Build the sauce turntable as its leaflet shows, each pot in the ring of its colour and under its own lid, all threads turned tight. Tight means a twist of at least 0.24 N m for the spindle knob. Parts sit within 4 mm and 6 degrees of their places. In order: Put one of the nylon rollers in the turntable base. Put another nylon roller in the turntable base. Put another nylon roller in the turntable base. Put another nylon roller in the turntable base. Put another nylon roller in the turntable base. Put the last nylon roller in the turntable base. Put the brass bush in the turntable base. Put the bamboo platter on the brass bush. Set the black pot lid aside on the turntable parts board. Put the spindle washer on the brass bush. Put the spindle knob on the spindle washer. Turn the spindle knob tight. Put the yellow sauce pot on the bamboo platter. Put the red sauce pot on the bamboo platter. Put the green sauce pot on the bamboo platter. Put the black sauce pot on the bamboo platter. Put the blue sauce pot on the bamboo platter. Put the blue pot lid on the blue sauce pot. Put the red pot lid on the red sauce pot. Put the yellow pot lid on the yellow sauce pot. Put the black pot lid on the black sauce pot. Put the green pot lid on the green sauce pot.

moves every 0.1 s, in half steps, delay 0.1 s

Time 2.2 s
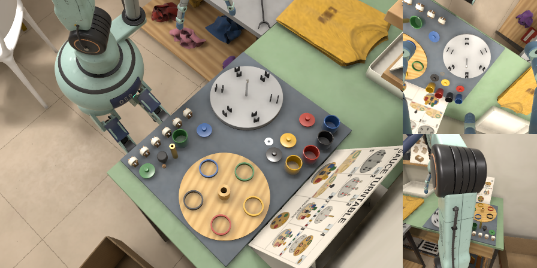C563 R491690440500600500570500571142t500418647i571541647m429541647e406639451

hold
B501502500
B502506500
B505513499
B507519499
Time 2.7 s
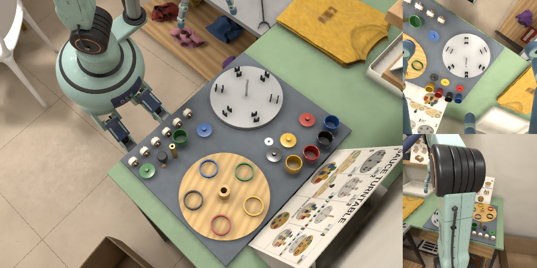C563 R493690441501600500570499571142t500418647i571541647m429541647e409639452

B509524499
B511529499
B513533498
B513534498
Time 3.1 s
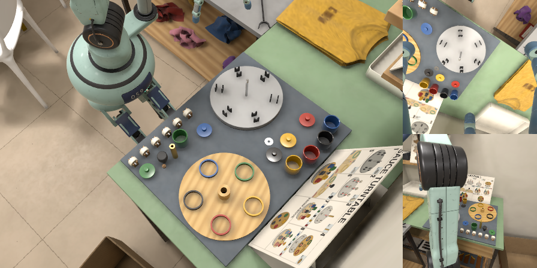C563 R506690446500600500570500571142t500418647i571541647m429541647e421639457

B513534498
B513534498
B512531499
B510528499
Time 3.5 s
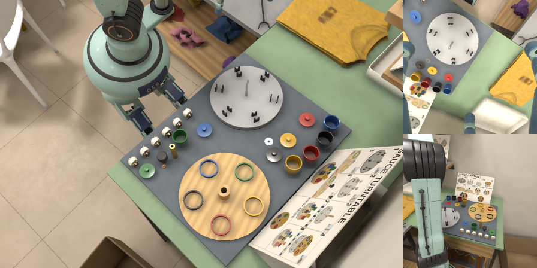C563 R520690453500600500571500571142t500418647i571541647m429541647e435639464

B509524499
B507519499
B505513499
B503507499
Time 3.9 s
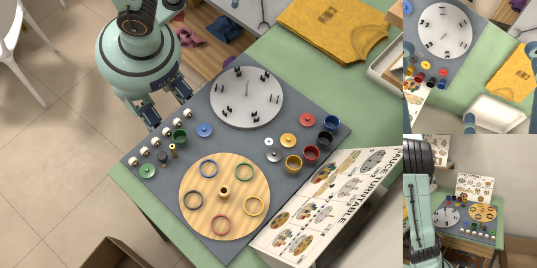C563 R529690456500600500571500570142t500418647i571541647m429541647e444639468

hold
hold
hold
hold
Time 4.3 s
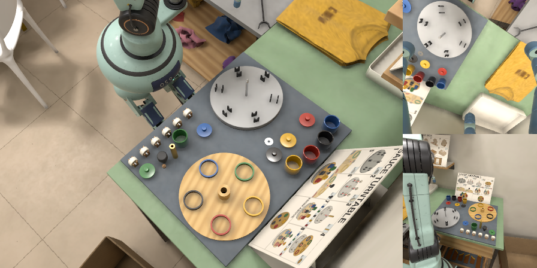C563 R529690456500600500571500570142t500418647i571541647m429541647e444639468

hold
R480508482500502500500t500512500i490494500m510494500
R455516463500508500500
R431524443501520498500t500511499i491495499m509495499
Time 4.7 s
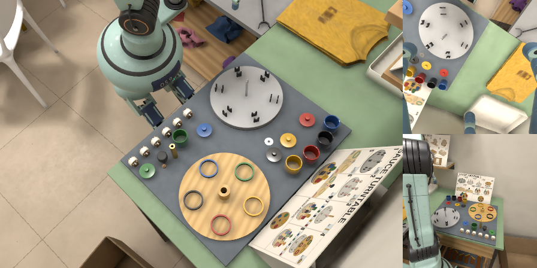C563 R524692452500600500573500568129t500428647i563536647m437536647e440639469

R415532431501532498500t500507499i491495499m509495499
R407536424503538499500t500506500i490495500m510495500
R407538424502538501500t500505500i490494500m511494500
R406540421500540500500t500506500i489494500m511494500
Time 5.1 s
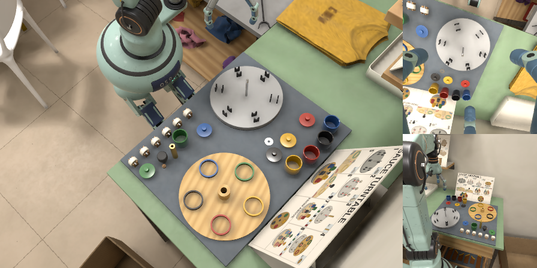C563 R505700436502600503588497547107t500436647i552530647m448530647e430639480

R414540413500540500500t500507500i490494500m510494500
R448542372501540503500t500508500i490494500m510494500
R475546331501540503500t500508500i490494500m510494500
R444552359501538503500t500509500i490494500m510494500
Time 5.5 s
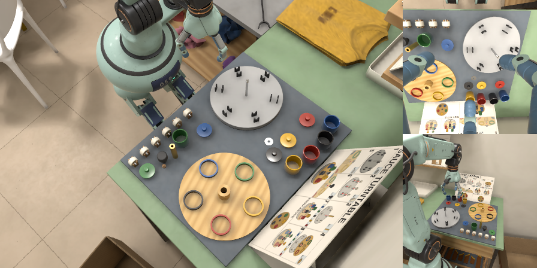C563 R493709409504600504598496518083t500445647i540523647m460523647e443639479

R392552417500538500500t500509500i490494500m510494500
R366552462500540500500t500510500i490494500m510494500
R371554480499540502500t500512500i490494500m510494500
R387558478501540503500t500512500i495497500m505497500
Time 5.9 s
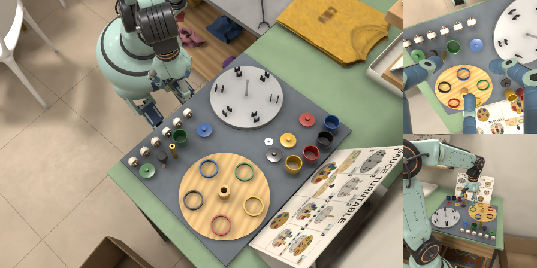C563 R467721397506600505599495489056t500457647i529516647m472516647e449639477

R396562473503540503500t500512500i495497500m504498500
R405568458503540503500t500506500i499499500m501499500
R414572442503540503500t500507498i488493496m512493496
R422578435505540504500t500504500i499500500m501499500
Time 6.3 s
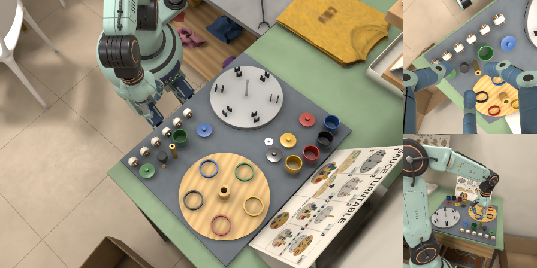C563 R446735389507600506591496460041t500468646i523513646m477513646e450641465

R426586436505538504500t500508498i490495497m509495497
R431594443503538503500t500516494i483490491m517490491
R439600451501538503500t500500501i504502501m496502501
R453604459501530503500
